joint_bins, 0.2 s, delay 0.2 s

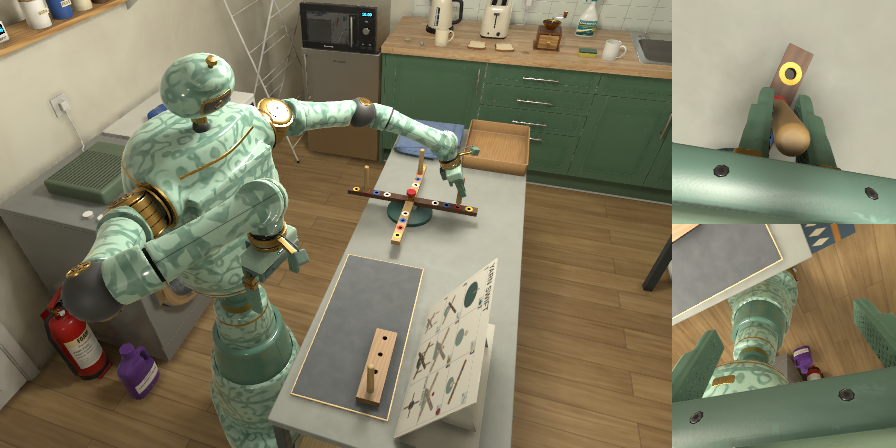R joints 119 48 -93 113 -110 123 -157, 370 -225 442, 0 0 -100, 0 -100 0, 110. L joints 61 67 -80 50 104 -52 21, 479 654 139, 37 18 -91, 41 -91 -1, 18. Torso joints 469. Base. Camera 809 -682 1127, -41 64 -65, 86 52 -3

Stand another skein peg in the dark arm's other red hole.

128 128 128 128 128 128 128 255 128 128 128 128 128 128 128 37 128 128 128 128
